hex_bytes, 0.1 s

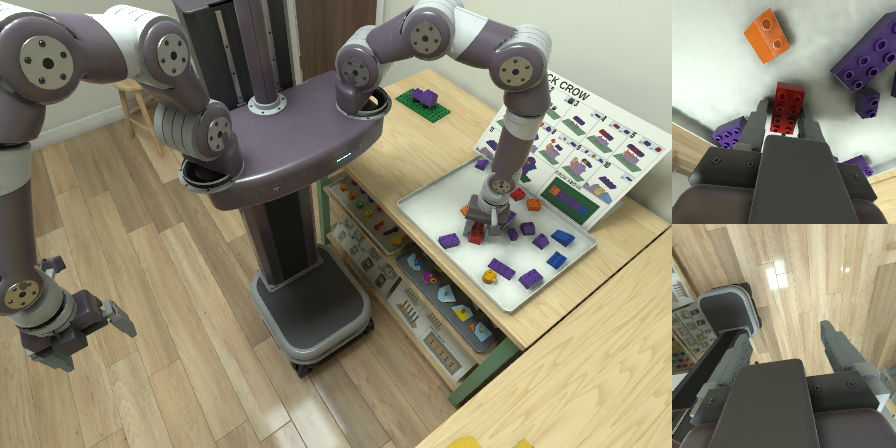R -418 630 220, 0 100 0, -83 0 -55, 94. L 371 845 597, 0 100 0, 94 0 -35, 43. Base. Camera 866, -1 80 60, 100 2 0

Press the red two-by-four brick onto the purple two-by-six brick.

8008008008008008000008008008008008008008B8800800800
